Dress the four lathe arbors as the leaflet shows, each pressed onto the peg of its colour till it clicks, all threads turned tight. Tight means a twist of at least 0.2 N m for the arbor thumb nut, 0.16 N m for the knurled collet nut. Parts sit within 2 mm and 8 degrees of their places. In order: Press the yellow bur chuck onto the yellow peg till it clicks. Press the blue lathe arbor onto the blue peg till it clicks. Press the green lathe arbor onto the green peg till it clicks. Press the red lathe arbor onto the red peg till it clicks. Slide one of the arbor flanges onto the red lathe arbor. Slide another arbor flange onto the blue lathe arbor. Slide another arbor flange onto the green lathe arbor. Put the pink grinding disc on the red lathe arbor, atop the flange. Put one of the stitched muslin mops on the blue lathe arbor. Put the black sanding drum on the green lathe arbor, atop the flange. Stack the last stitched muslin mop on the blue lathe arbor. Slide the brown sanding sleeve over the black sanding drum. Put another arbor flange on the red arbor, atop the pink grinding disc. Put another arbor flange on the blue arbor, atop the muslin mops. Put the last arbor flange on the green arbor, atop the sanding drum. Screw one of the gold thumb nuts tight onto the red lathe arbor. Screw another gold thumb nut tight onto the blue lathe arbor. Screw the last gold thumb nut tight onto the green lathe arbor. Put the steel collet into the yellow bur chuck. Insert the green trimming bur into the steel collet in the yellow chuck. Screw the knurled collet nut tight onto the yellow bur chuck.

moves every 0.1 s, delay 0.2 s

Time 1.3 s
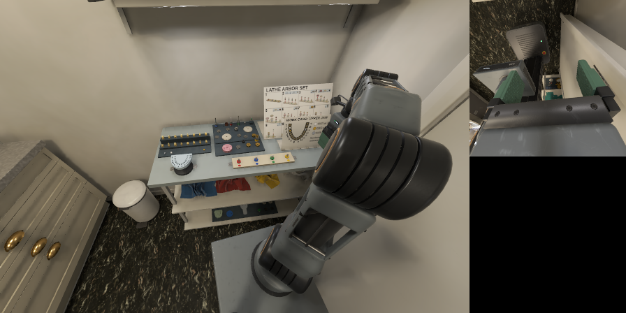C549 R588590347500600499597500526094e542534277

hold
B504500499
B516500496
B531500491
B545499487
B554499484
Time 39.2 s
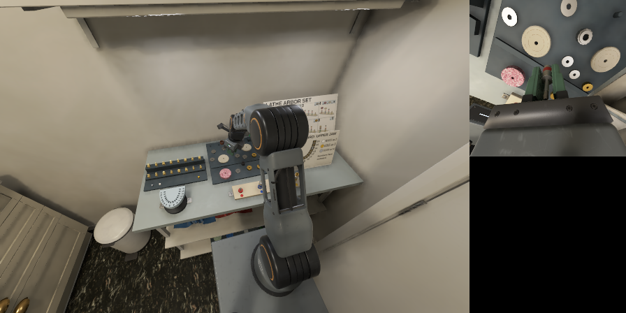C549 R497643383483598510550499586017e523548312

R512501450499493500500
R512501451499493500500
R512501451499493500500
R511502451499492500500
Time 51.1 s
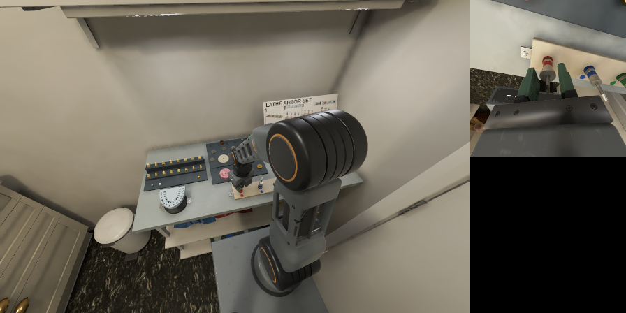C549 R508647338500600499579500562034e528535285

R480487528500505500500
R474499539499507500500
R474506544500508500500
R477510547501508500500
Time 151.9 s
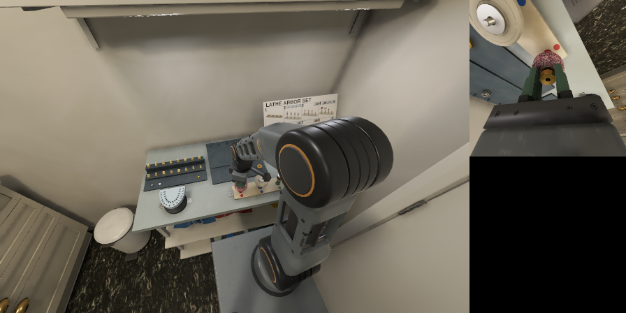C549 R508640338501600500464500407025e531534279

R500501500500534500508
hold
hold
hold
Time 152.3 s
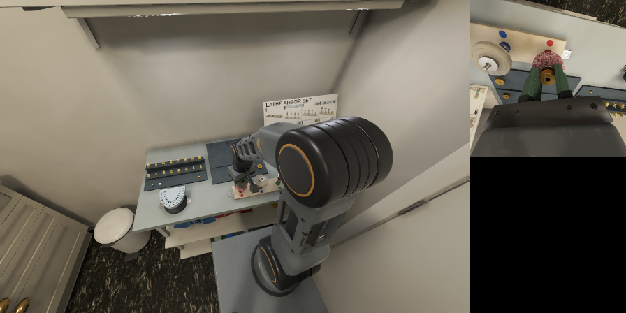C549 R508640338501600500417500445028e531534279

hold
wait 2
R500499500500477500500
R500499500500454500500
R500500500500444500500
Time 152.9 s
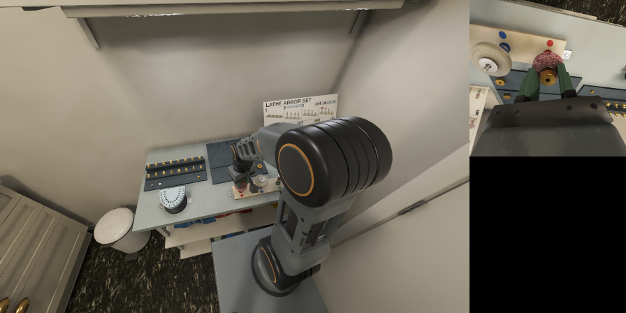C549 R508640338501600500417500444033e531534280

R500500500500443500500
R500500500500443500500
R500500500500444500500
R500500500500443500500
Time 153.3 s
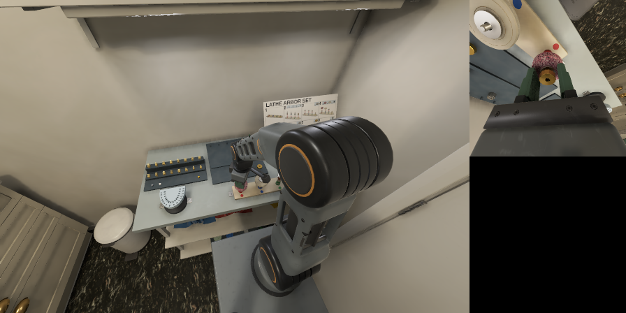C549 R508640338501600500477500403033e531534279

R500500500500443500500
R500500500500444500500
R500500500500444500500
R500500500500443500500
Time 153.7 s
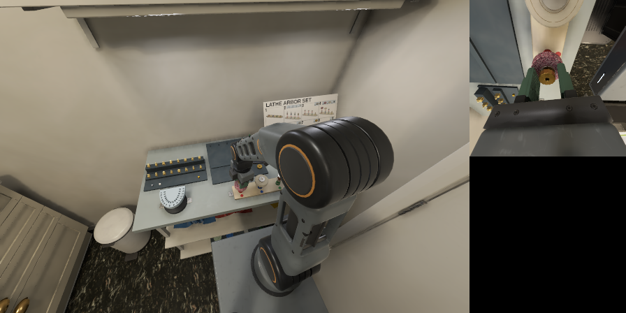C549 R508640338501600500548500412033e531534279

R500500500500443500500
R500500500500443499500
R500500500500443499500
R500500500499444500500
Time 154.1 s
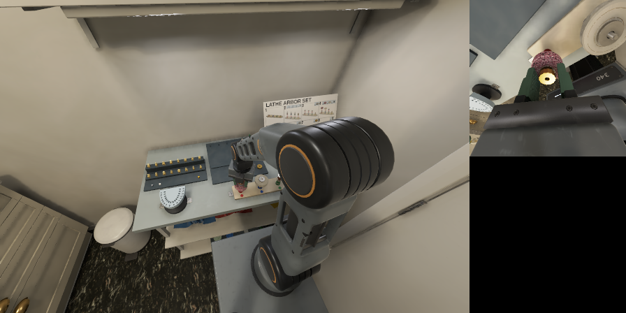C549 R508640338500600501597500476033e531534279

R500500500499444500500
R500500500500443500500
R500499500500443500500
R500499500500443500500
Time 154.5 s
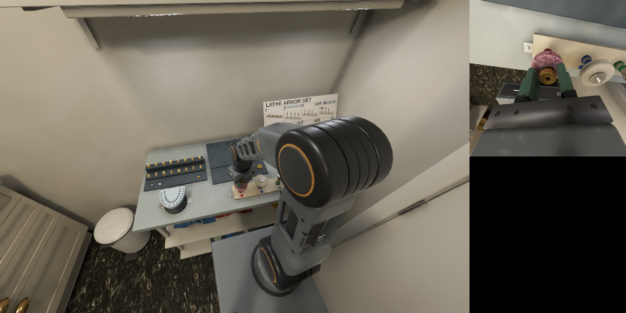C549 R508640338501600500577500564033e531534279

R500500501500444500500
R500500500500443500500
R500500500500443500500
R500500500500443500500
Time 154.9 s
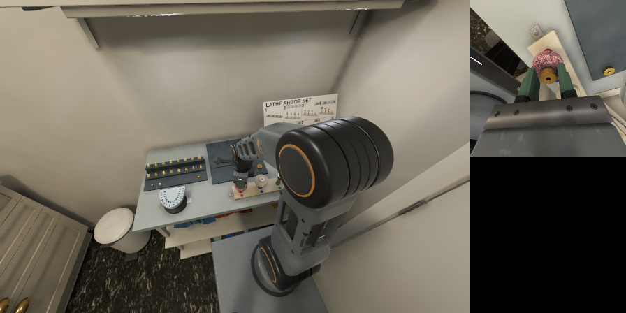C549 R508640338501600500513500599033e531534279

R500500500500444500500
R500500500500444500500
R500499500500443500500
R500500500500443500500
